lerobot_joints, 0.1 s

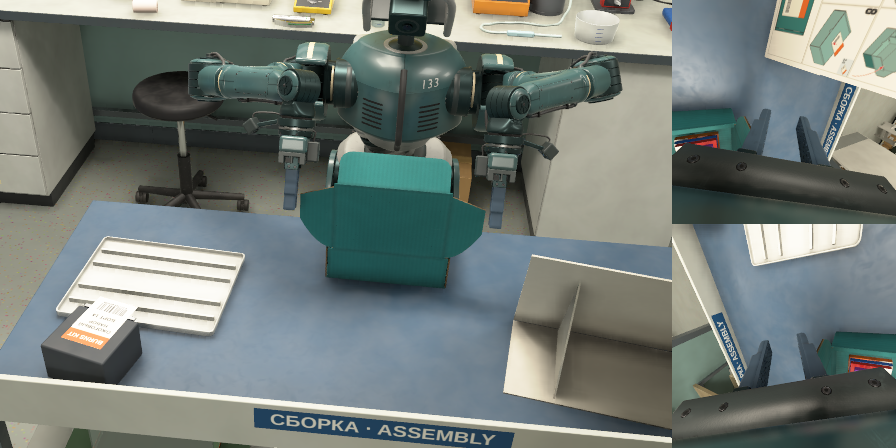R joints 113 37 -88 85 -94 89 -44, 580 -196 196, 46 -2 -89, -89 -4 -46, 34. L joints 126 33 -109 83 -81 76 -48, 590 176 196, 47 -1 -88, 88 -9 47, 34. Torso joints 263. Base. Camera 1801 -38 1013, -82 -5 -57, -8 100 3
{"right_j1.pos": 112.8, "right_j2.pos": 37.4, "right_j3.pos": -88.5, "right_j4.pos": 85.4, "right_j5.pos": -94.4, "right_j6.pos": 88.9, "right_j7.pos": -44.5, "right_grip.pos": 31, "left_j1.pos": 125.6, "left_j2.pos": 33.0, "left_j3.pos": -108.9, "left_j4.pos": 83.0, "left_j5.pos": -81.4, "left_j6.pos": 75.5, "left_j7.pos": -47.5, "left_grip.pos": 31, "t1.pos": 263.5, "forward.pos": 0.0, "left.pos": 0.0, "turn_left.pos": 0.0}

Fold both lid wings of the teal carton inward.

{"right_j1.pos": 113.2, "right_j2.pos": 37.9, "right_j3.pos": -88.3, "right_j4.pos": 87.9, "right_j5.pos": -94.1, "right_j6.pos": 89.5, "right_j7.pos": -42.5, "right_grip.pos": 31, "left_j1.pos": 126.6, "left_j2.pos": 33.4, "left_j3.pos": -109.1, "left_j4.pos": 85.5, "left_j5.pos": -81.2, "left_j6.pos": 75.6, "left_j7.pos": -45.5, "left_grip.pos": 31, "t1.pos": 263.5, "forward.pos": 0.0, "left.pos": 0.0, "turn_left.pos": 0.0}
